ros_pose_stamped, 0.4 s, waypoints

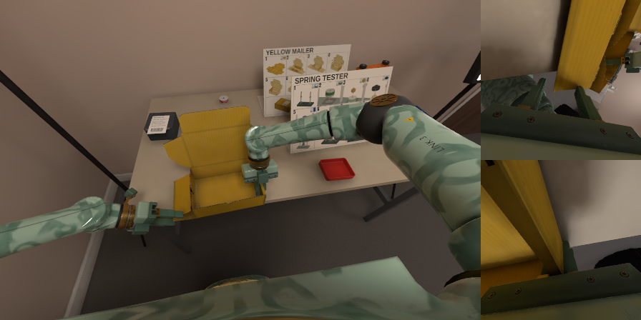R 400 -124 19, -39 -3 -92, 6 -100 1, 9. L 351 169 24, 5 -78 -62, 2 -62 78, 54. Base. Head -9 53. Camera 131 -11 586, 60 -9 -80, -15 -99 0
right_pose: {position: {x: 0.4000, y: -0.1239, z: 0.0187}, orientation: {x: 0.980, y: 0.031, z: -0.199, w: 0.011}}
right_gripper: {position: 0.0090}
left_pose: {position: {x: 0.3508, y: 0.1694, z: 0.0239}, orientation: {x: 0.900, y: 0.020, z: 0.018, w: 0.435}}
left_gripper: {position: 0.0542}
base: {forward: 0.0000, left: 0.0000, turn_left: 0.000}
head: {pan: -0.150, tilt: 0.921}

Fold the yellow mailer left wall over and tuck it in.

right_pose: {position: {x: 0.3956, y: -0.1239, z: 0.0128}, orientation: {x: 0.973, y: 0.031, z: -0.229, w: 0.017}}
right_gripper: {position: 0.0000}
left_pose: {position: {x: 0.3631, y: 0.1423, z: 0.0630}, orientation: {x: 0.910, y: 0.017, z: 0.015, w: 0.414}}
left_gripper: {position: 0.0560}
base: {forward: 0.0000, left: 0.0001, turn_left: 0.000}
